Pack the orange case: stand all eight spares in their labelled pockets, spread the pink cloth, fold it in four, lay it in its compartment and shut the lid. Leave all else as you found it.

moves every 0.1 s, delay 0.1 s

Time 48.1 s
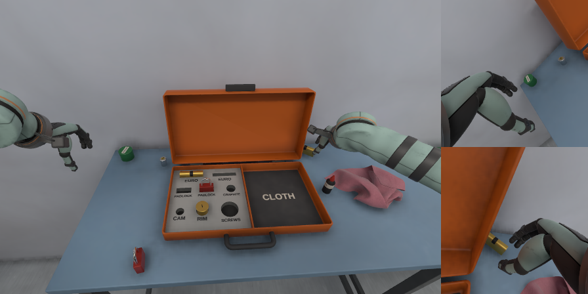C539 R580604381483595526554487583035t513515605i518563606m503564605e615565286 L419584341500600505507505400060t513497605i518424606m503424606e376539255

R496507517502503500500
R498502506
hold
hold
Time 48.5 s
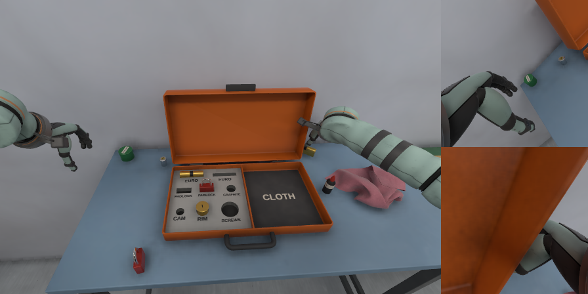C539 R579607391483594529558486580035t513515605i518563606m503564605e607569292 L419584341500600505507505400060t513497605i518424606m503424606e376539255

hold
R499499499
R499499499
R498499499
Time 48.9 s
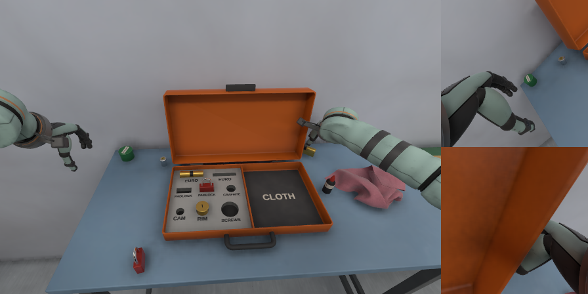C539 R579607391483594529558486580035t513515605i518563606m503564605e607569292 L419584341500600505507505400060t513497605i518424606m503424606e376539255

hold
R499498499
hold
hold
R501509500500500501500
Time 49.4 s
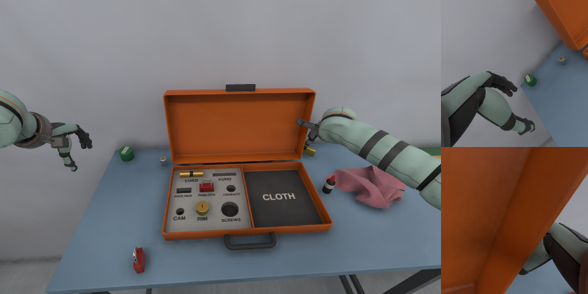C539 R578607391483594529558486580035t513515605i518563606m503564605e607569292 L419584341500600505507505400060t513497605i518424606m503424606e376539255

R501520502
R501522503
R501518503
R500510500
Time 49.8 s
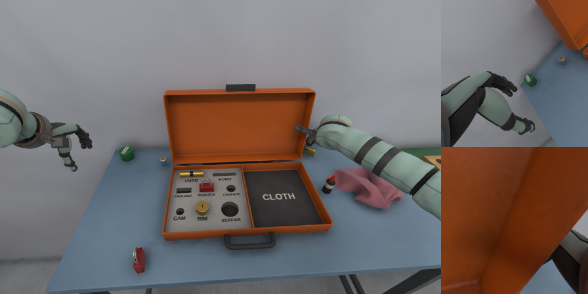C539 R579614392482594529558486580035t513515605i518563606m503564605e605572292 L419584341500600505507505400060t513497605i518424606m503424606e376539255

hold
hold
R500498499t500503500i500496500m500497500
Rt500505500i500494500m500495500
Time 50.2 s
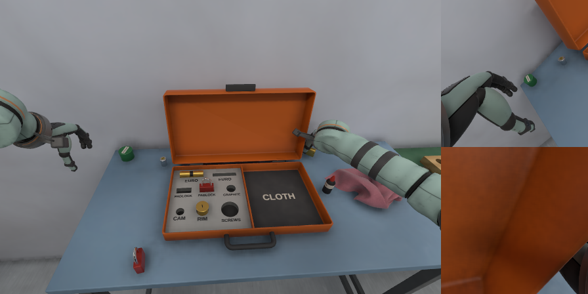C539 R579617392482594529558486580035t513515605i518563606m503564605e604574292 L419583341500600506507506400060t513497605i518424606m503424606e376539255

Rt500505500i500494500m500495500
Rt500505500i500494500m500495500
Rt500505500i500494500m500495500
Rt500505500i500494500m500495500
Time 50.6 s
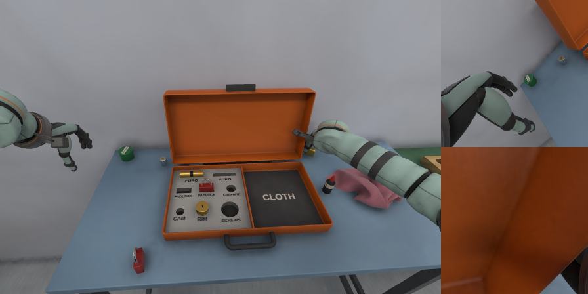C539 R579617392482594529558486580025t513520605i518557606m503558605e604574292 L419584341500600505507505400060t513497605i518424606m503424606e376539255

Rt499505500i500494500m500495500
Rt499505500i500494500m500495500
Rt500505500i500493500m500495500
Rt500501500i500499500m500495500
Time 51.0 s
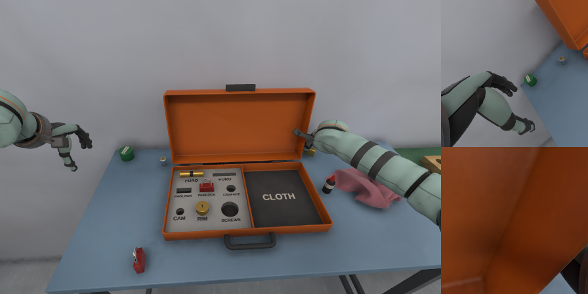C539 R579617392482594529558486580014t513525605i518550606m504552605e604574292 L419584341500600505507505400060t513497605i518424606m503424606e376539255

Ri499499499m500495500
Rt500500499m500494499
Rm500496499
Rt501508498i500494498m500499499
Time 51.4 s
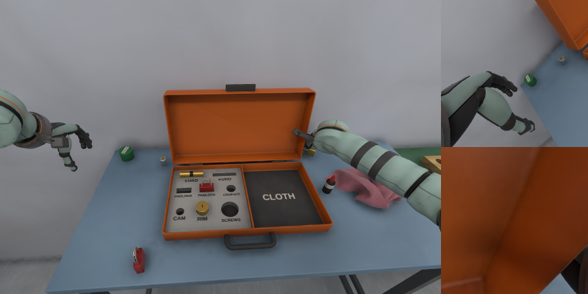C539 R579617392482594529558486580011t512525605i518550606m503547606e604574292 L419584341500600505507505400060t513497605i518424606m503424606e376539255

Rt501514497i500491498
Rt501517496i500490497m500498499
R500495498t501515496m500496498e500495502
R500484497t502513496i499489496
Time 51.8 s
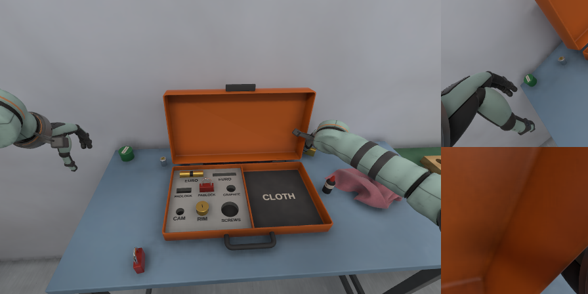C539 R578617392482594529558486580008t512528605i518548606m503548606e604574292 L419584341500600505507505400060t513497605i518424606m503424606e376539255

R501471495
R503460487
R506457476500498500500
R509467464500494500500
